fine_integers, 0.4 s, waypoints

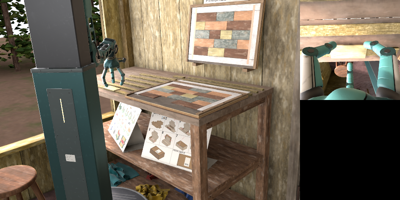R 424 45 43, 0 -1 -100, -90 -45 1, 80, tips 0 -48 152, 42 24 153, -41 24 152. Base. Camera -1157 -704 452, 91 30 -29, 30 -95 -8
42378,4464,4320,26647,-16505,20,7967,0,-4799,15225,4200,2425,15269,-4150,2396,15237,0,0,0

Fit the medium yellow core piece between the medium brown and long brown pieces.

42677,4911,4304,26705,-16539,41,7992,0,-4730,15228,4158,2377,15274,-4188,2402,15240,-4,1,2
